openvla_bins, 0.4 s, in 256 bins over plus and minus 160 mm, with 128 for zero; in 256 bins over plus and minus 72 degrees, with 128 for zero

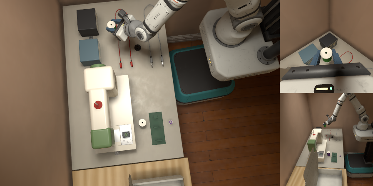R -131 -315 1049, -70 -30 65, 50 -85 14, 37. Camera 1968, 0 -18 -98

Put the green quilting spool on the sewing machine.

130 167 66 128 126 116 72
